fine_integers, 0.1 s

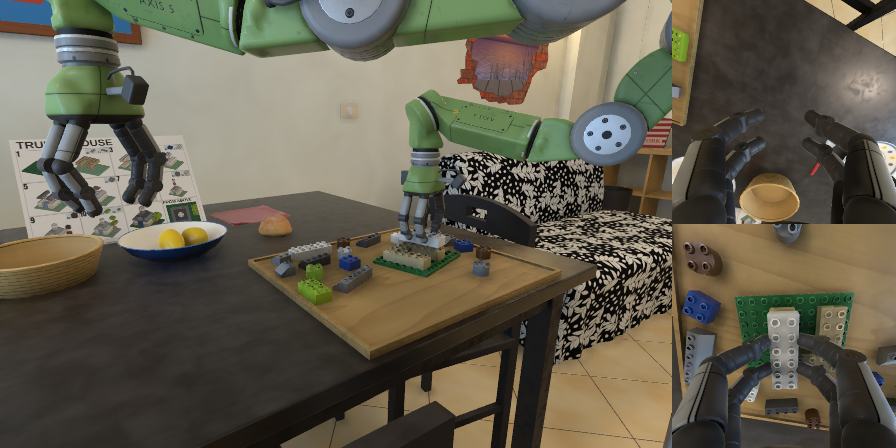R 431 -64 64, 0 0 -100, -26 97 0, 24, tips 18 -20 145, 18 21 146, -18 20 145, -18 -20 145. L 399 510 214, 0 0 -100, -39 92 0, 44, tips 18 30 147, 18 -30 146, -18 -30 146, -18 30 146. Base. Camera -137 540 303, 80 -54 -26, -56 -83 -1
43051,-6390,6418,-4131,31134,-59,2437,1830,-1987,14546,1842,2050,14574,-1842,2030,14542,-1842,-2019,14547,39939,51048,21440,-6267,30744,-38,4433,1843,3012,14669,1842,-3021,14642,-1842,-3021,14642,-1842,3019,14643,0,0,0

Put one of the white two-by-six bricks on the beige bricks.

42969,-6473,5986,-4296,31169,-88,995,1829,1292,12730,1842,-2508,11634,-1842,-2410,11609,-1842,2438,11711,39958,51026,21441,-6267,30744,-36,4510,1843,3011,14674,1842,-3028,14694,-1842,-3028,14694,-1842,3026,14694,0,9,2
